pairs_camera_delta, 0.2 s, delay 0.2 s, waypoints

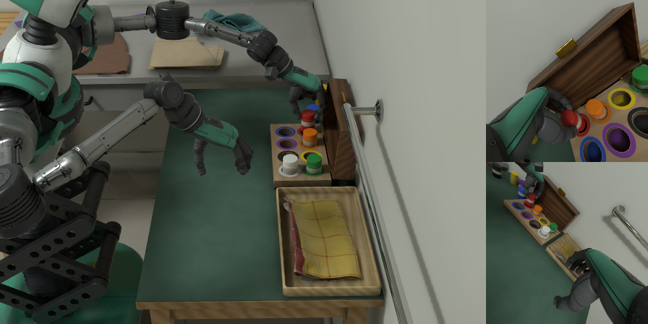R -46 9 1265, 2 82 57, 97 -16 20, 63, tips 15 8 124, 21 86 125, 4 86 125, -13 87 122, -27 89 109. L 171 -125 1583, 10 82 57, -99 7 8, 29, tips 15 -24 124, 24 -67 125, 6 -68 126, -10 -43 56, -22 -42 51. Base. Camera 898, -2 -82 -58

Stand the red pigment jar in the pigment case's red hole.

R: position x=+0 y=+0 z=+0 grip=+1 thumb thumb_x=+0 thumb_y=+0 thumb_z=+0 index index_x=+0 index_y=+0 index_z=+0 middle middle_x=+0 middle_y=+0 middle_z=+0 ring ring_x=+0 ring_y=+1 ring_z=+0 little little_x=+0 little_y=+0 little_z=+0 | L: position x=+0 y=+11 z=+8 grip=-14 thumb thumb_x=+1 thumb_y=-17 thumb_z=-4 index index_x=-1 index_y=+7 index_z=-2 middle middle_x=+0 middle_y=+9 middle_z=-3 ring ring_x=+0 ring_y=+0 ring_z=+0 little little_x=+0 little_y=+0 little_z=+0 | base forward=+0 left=-1 turn_left=+0.0
